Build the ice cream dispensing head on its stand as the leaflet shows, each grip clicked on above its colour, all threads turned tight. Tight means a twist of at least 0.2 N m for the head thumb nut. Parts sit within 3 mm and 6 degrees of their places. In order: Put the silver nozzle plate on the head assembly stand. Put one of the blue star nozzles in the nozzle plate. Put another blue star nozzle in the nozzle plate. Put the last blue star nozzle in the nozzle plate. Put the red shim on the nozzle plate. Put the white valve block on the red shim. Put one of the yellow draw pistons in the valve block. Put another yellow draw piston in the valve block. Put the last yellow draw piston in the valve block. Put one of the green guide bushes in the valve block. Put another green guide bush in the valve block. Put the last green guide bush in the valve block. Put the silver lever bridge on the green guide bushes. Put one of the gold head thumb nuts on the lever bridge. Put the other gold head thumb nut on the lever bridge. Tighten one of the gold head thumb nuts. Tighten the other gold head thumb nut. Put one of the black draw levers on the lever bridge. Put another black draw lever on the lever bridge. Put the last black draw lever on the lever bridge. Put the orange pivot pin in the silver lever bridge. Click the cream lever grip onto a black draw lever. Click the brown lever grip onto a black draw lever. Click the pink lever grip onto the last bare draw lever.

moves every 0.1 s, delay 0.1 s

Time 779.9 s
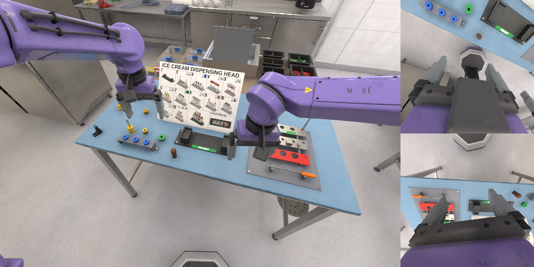C550 R532606321500600500400500503094e601530277 L453595354500600500600500497094e432511278 E501549

hold
R500497500 L500497500
R500490500e500491500 L500490500e500491500
R500481500e500482500 L500481500e500482500
R500475500e500475500 L500475500e500474500
R500476499e500474501 L500475499e500473501
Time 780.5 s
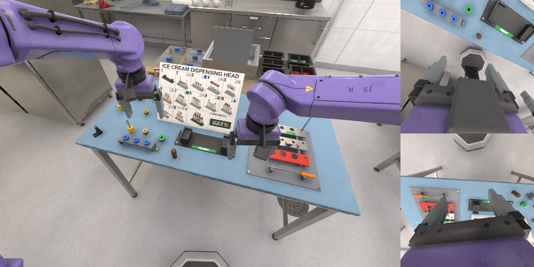C550 R532605321500600500400500503094e601530277 L453594354500600500600500497094e432511278 E501549

R500481499e500479501 L500481499e500479501
R500490500
hold
hold
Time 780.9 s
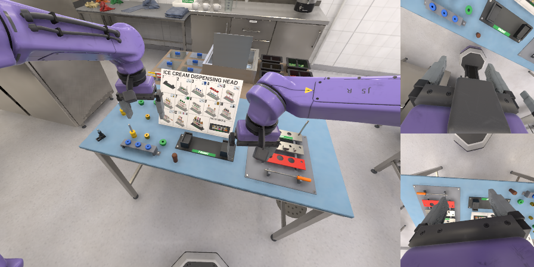C550 R532606321500600500400500503094e601530278 L453595354500600500600500497094e432511278 E501549

hold
hold
hold
E498508
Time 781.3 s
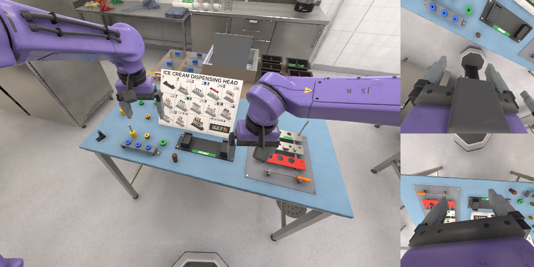C550 R532606321500600500400500503094e601530277 L453595354500600500600500497094e432511278 E501549

E495520
E494526
hold
L500500500
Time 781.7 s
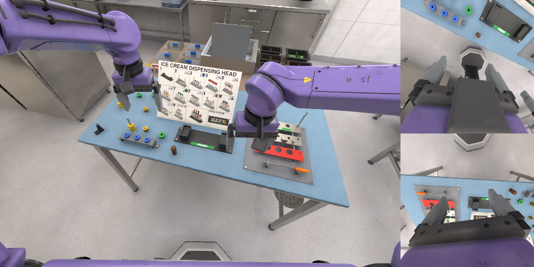C553 R531605322500600500400500502094e600529280 L452594354500600500600500498094e431510278 E501553

hold
hold
hold
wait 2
B502500500
